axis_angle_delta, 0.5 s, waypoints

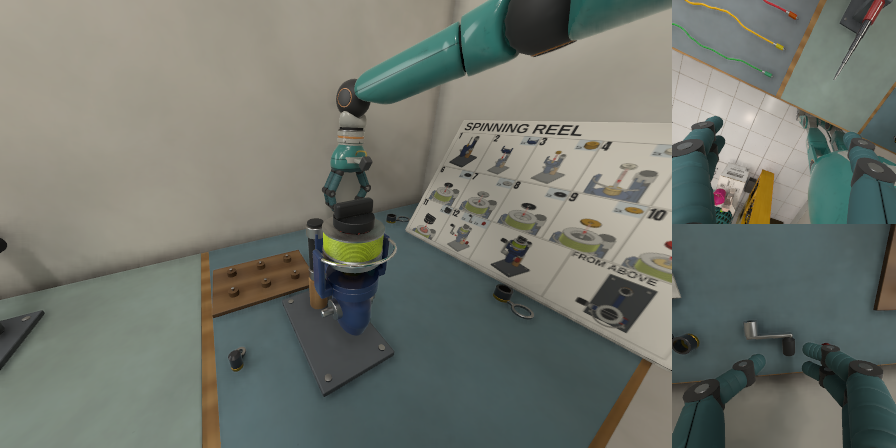R 520 -462 71, 2 4 -100, 31 95 5, 40, tips 0 -29 146, 12 28 146, -12 27 147. L 290 343 339, 1 0 -100, 10 -100 0, 126, tips 0 75 145, 12 -74 147, -12 -74 147. Base. Head -46 26. Camera 172 -66 274, 63 -65 -43, -72 -70 0

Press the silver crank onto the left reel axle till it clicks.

right position: 1.1 0.6 -2.5; rotation: -0.52 -0.76 -0.39 0.5; gripper: 4.0; thumb: 0.0 0.0 0.0; index: 0.0 0.0 0.0; middle: 0.0 0.0 0.0
left position: 0.0 0.0 0.0
base: 0.0 0.0 0.0
